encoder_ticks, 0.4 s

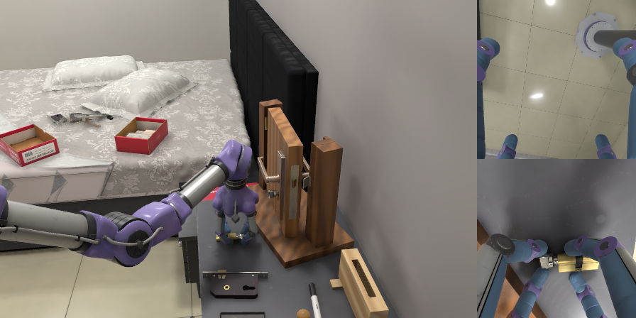R joints 42 16 53 51 -119 -40, 700 -429 19, 0 0 -100, 33 94 0, 53, tips 0 -31 179, 29 0 179, 0 41 179, -30 0 180. L joints 24 146 122 -64 105 -106, 328 363 552, 0 0 -100, 0 -100 0, 195, tips 0 110 179, 110 0 179, 0 -110 179, -110 0 179. Camera -242 -907 872, 78 39 -49, 43 -90 -2
2531,2225,2651,2634,699,1594,53,0,-31,179,29,0,179,0,41,179,-30,0,180,2323,3712,3437,1324,3243,843,195,0,110,179,110,0,179,0,-110,179,-110,0,179

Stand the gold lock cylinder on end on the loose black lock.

2531,2224,2649,2633,699,1594,34,0,-21,175,17,0,173,0,28,174,-17,0,173,2324,3711,3438,1324,3243,843,195,0,110,179,110,0,179,0,-110,179,-110,0,179
